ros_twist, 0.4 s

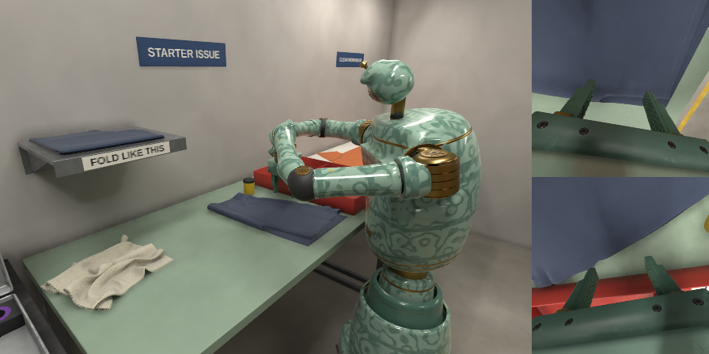R 428 -286 114, 1 0 -100, 81 -59 1, 69. L 445 -97 132, -4 -5 -100, -79 61 1, 71. Base. Camera 490 967 554, 2 -95 -32, -100 -2 -1

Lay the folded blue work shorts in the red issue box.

right_twist: {linear: {x: -0.065, y: 0.044, z: 0.019}, angular: {x: 0.00, y: 0.00, z: -0.15}}
right_gripper: {position: 0.067}
left_twist: {linear: {x: 0.174, y: 0.056, z: 0.002}, angular: {x: 0.08, y: -0.08, z: -0.10}}
left_gripper: {position: 0.067}
cmd_vel: {linear: {x: 0.000, y: 0.000}, angular: {z: 0.000}}
